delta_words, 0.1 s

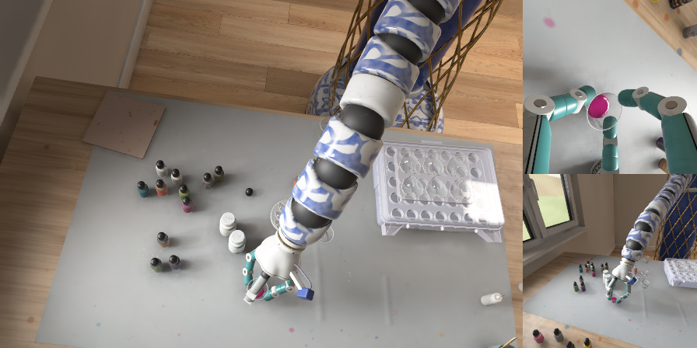R 67 906 150, -34 82 -45, -94 -29 19, 32, tips 0 -27 147, 16 10 144, -23 14 146. Camera 944, 8 91 41, 100 -9 0

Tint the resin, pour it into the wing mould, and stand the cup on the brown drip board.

R right 1 up 39 away 4 tipaway 0 close 15t500506498i500500500m504494498
